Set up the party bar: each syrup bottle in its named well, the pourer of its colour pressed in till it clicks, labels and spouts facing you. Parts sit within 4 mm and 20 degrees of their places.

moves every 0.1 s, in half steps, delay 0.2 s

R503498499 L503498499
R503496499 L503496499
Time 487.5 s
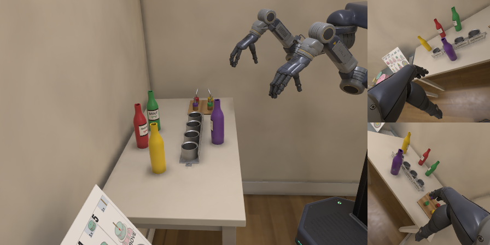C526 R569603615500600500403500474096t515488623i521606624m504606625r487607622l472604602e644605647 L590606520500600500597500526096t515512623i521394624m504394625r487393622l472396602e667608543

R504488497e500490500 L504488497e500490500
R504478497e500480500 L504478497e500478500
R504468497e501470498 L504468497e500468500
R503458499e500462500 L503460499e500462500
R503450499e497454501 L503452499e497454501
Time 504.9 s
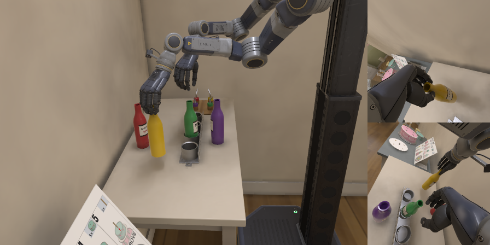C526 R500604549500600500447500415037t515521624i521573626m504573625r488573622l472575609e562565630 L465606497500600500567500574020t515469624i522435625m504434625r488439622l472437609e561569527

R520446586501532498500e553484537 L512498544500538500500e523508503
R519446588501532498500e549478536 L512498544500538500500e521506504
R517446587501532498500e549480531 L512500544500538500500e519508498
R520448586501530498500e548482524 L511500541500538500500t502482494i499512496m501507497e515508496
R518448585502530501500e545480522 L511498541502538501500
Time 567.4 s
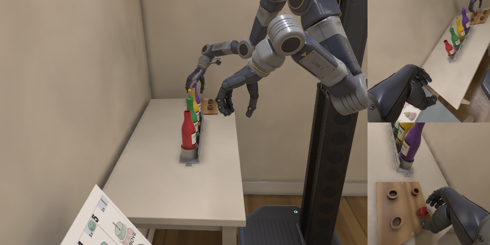C526 R509652649501600500422500438044t515517624i521577626m504576625r487577621l472579610e574584611 L531585437500600500582500442037t515480624i521427626m504427626r488427622l473425609e608580439

R503512499
hold
hold
hold
hold
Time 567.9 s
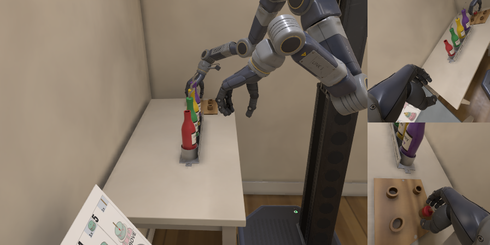C526 R509658649500600500422500438044t515517624i521577626m504576625r487577621l472579610e572583612 L531585437500600500582500442037t515480624i521427626m504427626r488427622l473425609e608580439

hold
R500498500
hold
R500498500
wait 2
Rt500504500i500495499m500496500r500496500l500498500
Rt500512500i500487499m500489500r500488500l500490500
Ri500488500m500489500r500488500l500490500
Rt500501500i499500500m500501500r500495500
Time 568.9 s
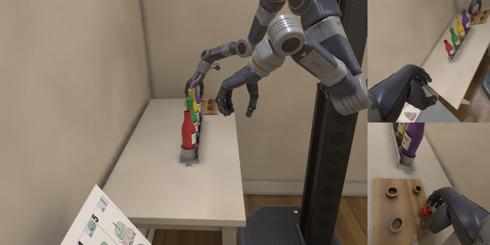C526 R508657649500600500422500438042t515518624i521575626m504575625r487576621l472579610e572583612 L531585437500600500582500442037t515480624i521427626m504427626r488427622l473425609e608580439

Rt501508498i499497499m500500499r500497500l500495499
Rt502517495i500493497m500497498
R502496501t502522493i500488497m500492498r500497500l500496500
R502486501t501514496i500490498m500494499
R503472499
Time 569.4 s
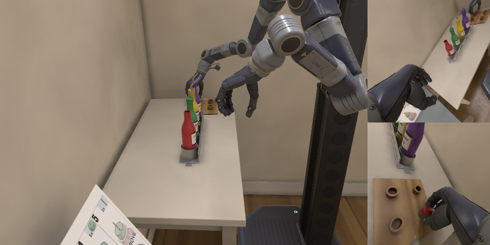C526 R508657649500600500422500438025t515528624i521567625m504569625r487565622l472567609e572583612 L531585437500600500582500442037t515480624i521427626m504427626r488427622l473425609e608580439

R501446494
R500424487499502502500
R500414469499508502500t501515496i499490497
R497414447498514499500t501517495i499489497m501494498
R494420430498518499500t502520494i499487496m501493498
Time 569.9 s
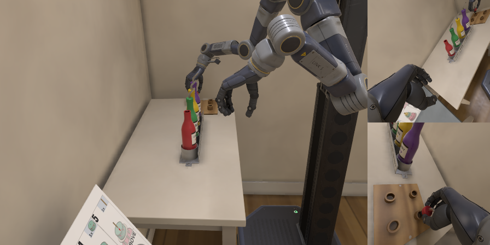C526 R508649648500600500422500438022t515530623i521566625m504568625r487563622l472564609e574585609 L531585437500600499582500442037t515480624i521427626m504427626r488427622l473425609e608580439

R494426421500520500500t502521493
R495428420500520500500t502522492i499485495m500491497r500498500l500499500
R495428420498520499500m500490497
R494430421498520499500
R494430421500520500500
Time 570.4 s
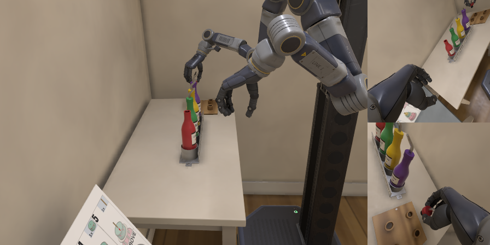C526 R507627632500600501413500450022t515530624i521566625m504568625r487562622l472564609e582591595 L531585437500600499582500442037t515480624i521427626m504427626r488427622l473425609e608580439

R494428421499520502500
R494428421497522501500
R494430421498522499500
R494430423498520499500
R493434425498520499500
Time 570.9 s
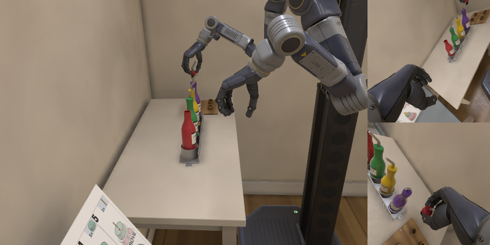C526 R505605608499600500405500470021t515530624i521566625m504568625r487561622l472563609e587593588 L531585437500600500582500442037t515480624i521427626m504427626r488427622l473425609e608580439

R493444425500520500500
R495466420500520500500
R494484412499522502500
R492494404497526501500
R493498398498528499500t501521493
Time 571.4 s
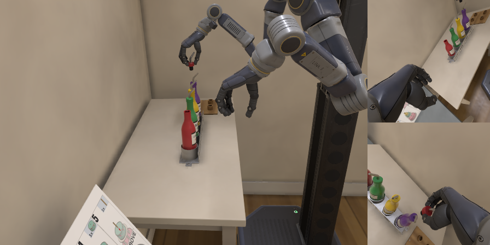C526 R503590586500600501401500489021t515530624i521566625m504568625r487561622l472563609e583592588 L531585437500600500582500442037t515480624i521427626m504427626r488427622l473425609e608580439

R492500395500528500500
R492500395500528500500
R492502395497528501500
R492504395497526501500
R493512398500526500500
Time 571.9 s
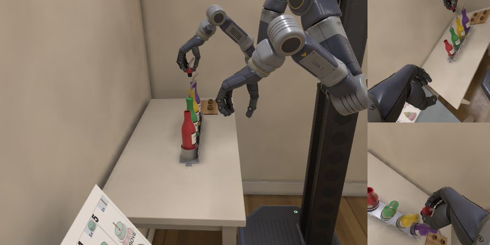C526 R500590558500600501401500514021t515530624i521566625m504567625r487561622l472563609e576591583 L531585437500600500582500442037t515480624i521427626m504427626r488427622l473425609e608580439

R493522401500528500500
R493534403497526501500
R493542410497524501500
R494544421498522499500
R496540436500518500500
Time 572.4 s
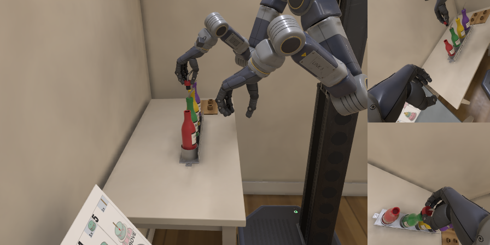C526 R497595530500600500408500538021t515530624i521566625m504567625r487561622l472563609e564585571 L531585437500600500582500442037t515480624i521427626m504427626r488427622l473425609e608580439

R498530459499512502500
R501522480499506502500
R501512494
R502502501498500499500
hold
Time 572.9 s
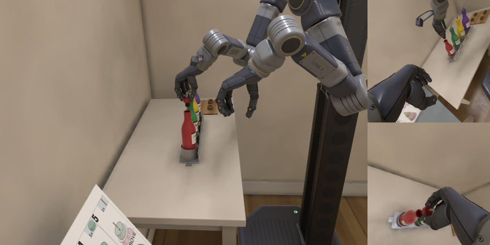C526 R496605514499600501414499551021t515530624i521566625m504567625r487561622l472563609e561581562 L531585437500600500582500442037t515480624i521427626m504427626r488427622l473425609e608580439

hold
hold
hold
hold
R504498504
hold
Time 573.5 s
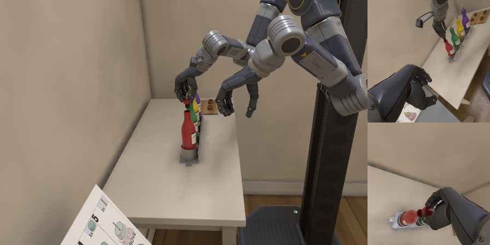C526 R496605514500600500414500551021t515530624i521566625m504567625r487561622l472563609e561581561 L531585437500600500582500442037t515480624i521427626m504427626r488427622l473425609e608580439

hold
hold
R500508500t501526490i499484495m501489495
R498518499t503535484i499479492m501486494
R500524500t503536483i499478492
R500524500t503537483i500477492m501485494l501499500
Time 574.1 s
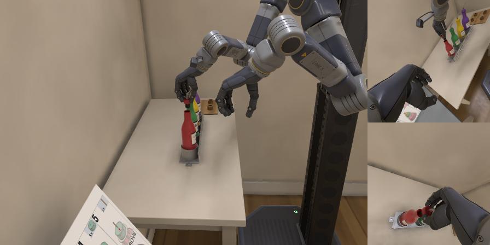C526 R496606514500600500414500551021t515530624i521566625m504567625r487561622l472563609e561581562 L531585437500600500582500442037t515480624i521427626m504427626r488427622l473425609e608580439

R502526501t503536483
R502530501
R503534504
R503534504
R504540504t506537483i497480492
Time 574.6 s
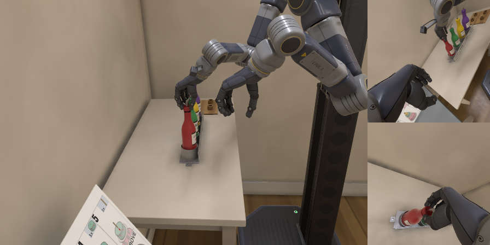C526 R495613514500600500414500551020t513530624i523564625m505568625r487561622l473562609e562582562 L531585437500600500582500442037t515480624i521427626m504427626r488427622l473425609e608580439

R504546504t507538482m500487496
R504546506
hold
R504538509
R504526509
